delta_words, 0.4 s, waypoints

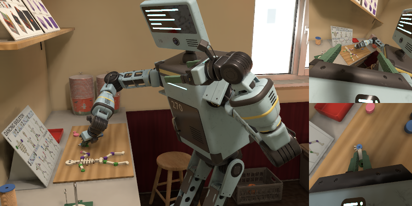R -403 680 1619, -52 72 46, 66 0 75, 13. L 79 174 1001, -70 16 70, 65 -27 71, 110. Base. Camera 1528, 0 27 96, 100 2 0

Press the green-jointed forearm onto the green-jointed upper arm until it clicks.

R right 5 up 25 near 15 tipaway 0 close 12 L left 1 down 1 tipaway 0 B500500500
